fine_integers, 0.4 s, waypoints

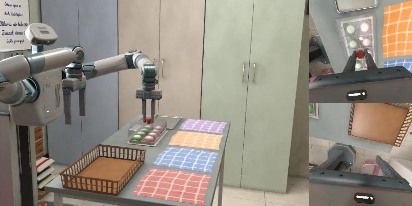R 403 -333 201, 0 0 -100, 0 -100 0, 128. L 620 86 93, 0 0 -100, 100 -6 0, 31. Base. Camera 1005 -1646 569, -20 96 -21, 98 20 2
40294,-33293,20120,-31399,-3,44,12800,62028,8609,9333,22792,21560,37,3139,0,0,0

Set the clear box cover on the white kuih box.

40280,-33198,20159,-31411,-11,33,12800,62022,8596,9209,22862,21490,39,2874,0,0,0
